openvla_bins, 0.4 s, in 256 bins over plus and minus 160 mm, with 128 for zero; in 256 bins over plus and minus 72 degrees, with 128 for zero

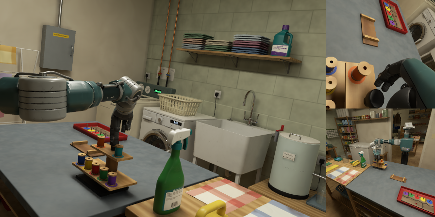R -177 114 1012, -14 98 14, -22 -17 96, 37, tips 15 21 124, 24 73 125, 6 73 125, -10 40 66, -21 39 59. Base. Camera 454, 15 -98 -15

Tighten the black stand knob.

128 128 128 139 47 116 100 128 128 128 128 128 128 128 128 128 128 128 128 128 128 128 128 128 128
